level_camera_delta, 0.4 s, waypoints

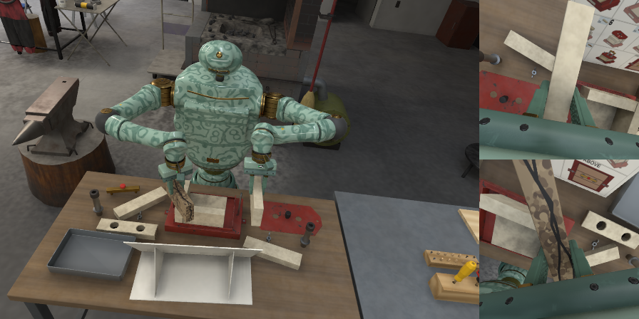R -143 872 867, 1 100 0, -84 1 -55, 32. L 151 834 848, 1 95 -32, -100 1 0, 32. Base. Camera 1108, 7 63 77, 99 -10 0

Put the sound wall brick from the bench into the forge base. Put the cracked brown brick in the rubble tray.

R380518446499458501490 L430493599497504500468 B500500500
